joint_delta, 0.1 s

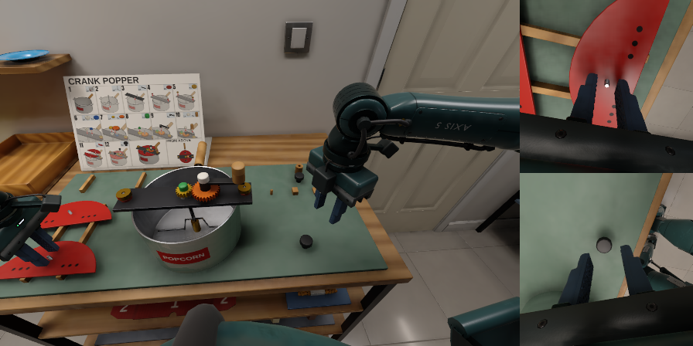R joints 99 59 -93 127 -83 91 141, 353 -214 977, -1 0 -100, -96 -29 1, 34. L joints 108 66 -123 101 -85 72 -67, 441 368 888, 0 -1 -100, -99 16 0, 22. Torso joints 376. Base. Head -13 41. Camera 112 -19 1313, 74 -17 -65, -23 -97 0

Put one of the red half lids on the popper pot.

R515499482500503491499500 L478502514499489494502500 B500500500 E501500
